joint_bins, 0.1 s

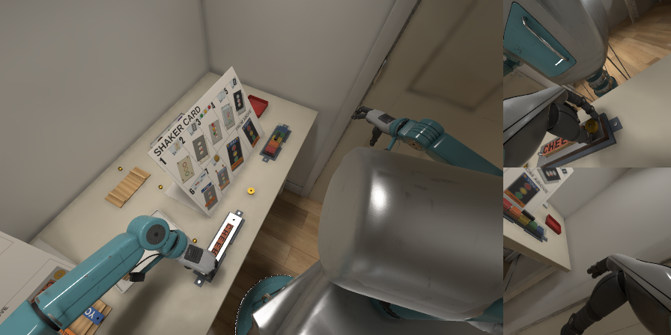R joints -48 56 55 130 40 -47 24, 398 -522 931, 29 -25 -92, 95 -7 32, 96, tips 15 -12 123, 21 106 124, 4 106 125. L joints 91 55 -104 120 113 -65 -82, 313 173 843, 0 0 -100, 73 68 0, 3, tips -1 -34 125, 30 -60 126, 7 -44 70. Torso joints 257. Base. Camera 167 147 1528, 43 -33 -84, -55 -83 4

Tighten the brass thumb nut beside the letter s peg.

128 128 128 128 128 128 128 255 128 128 128 128 128 128 128 128 128 128 128 128 128 128 128 128 32 133 131 128 124 125 128 128 128 128 128 128 128 128
